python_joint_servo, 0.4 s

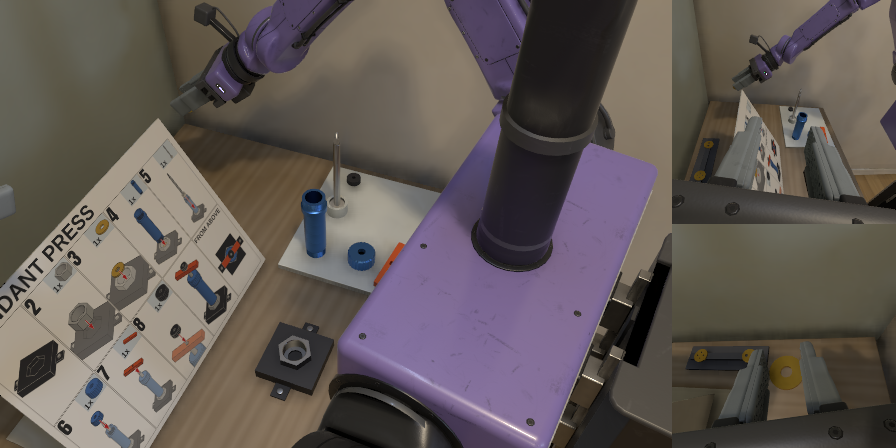R joints 146 1 -3 107 -68 24 -140, 647 -215 221, 74 27 -61, 34 -94 0, 31. L joints 158 50 20 94 45 -86 112, 496 198 440, 0 -95 -31, -100 0 0, 42. Torso joints 770. Base. Camera -12 389 871, 35 -57 -74, -85 -52 -1
right.servo_j([2.551, 0.024, -0.052, 1.860, -1.181, 0.423, -2.450])
right.gripper.move(0.031)
left.servo_j([2.764, 0.877, 0.350, 1.634, 0.787, -1.508, 1.957])
left.gripper.move(0.042)
torso.move(0.770)
base.move(0.000, 0.000, 0.000)

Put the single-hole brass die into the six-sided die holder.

right.servo_j([2.559, 0.021, -0.054, 1.869, -1.177, 0.428, -2.455])
right.gripper.move(0.027)
left.servo_j([2.775, 0.882, 0.345, 1.643, 0.783, -1.505, 1.958])
base.move(-0.062, 0.000, 0.012)
